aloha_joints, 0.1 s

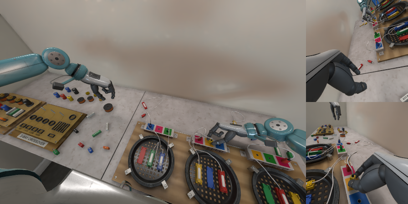R joints 63 61 -77 94 129 -53 -32, 419 -195 43, -48 43 -76, 64 77 4, 2, tips 18 36 124, 15 61 126, 7 45 63. L joints 102 84 -93 113 111 -58 -37, 438 329 169, 0 0 -100, -50 86 0, 14, tips 15 -26 124, 15 -67 126, 6 -44 74. Torso joints 262. Base. Head 16 48. Camera 162 22 523, 64 18 -74, 27 -96 0
[1.775, 1.459, -1.629, 1.964, 1.946, -1.009, -0.652, 0.14, 0.015, -0.026, 0.124, 0.015, -0.067, 0.126, 0.006, -0.044, 0.074, 1.102, 1.061, -1.342, 1.635, 2.248, -0.917, -0.564, 0.02, 0.018, 0.036, 0.124, 0.015, 0.061, 0.126, 0.007, 0.045, 0.063, 0.262, 0.000, 0.000, 0.000, 0.278, 0.836]

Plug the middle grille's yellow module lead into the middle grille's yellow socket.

[1.775, 1.459, -1.629, 1.963, 1.946, -1.009, -0.653, 0.14, 0.015, -0.027, 0.124, 0.016, -0.067, 0.125, 0.006, -0.044, 0.074, 1.106, 1.061, -1.346, 1.638, 2.241, -0.918, -0.553, 0.04, 0.019, 0.034, 0.124, 0.015, 0.063, 0.126, 0.007, 0.045, 0.064, 0.262, 0.000, 0.000, 0.000, 0.275, 0.837]
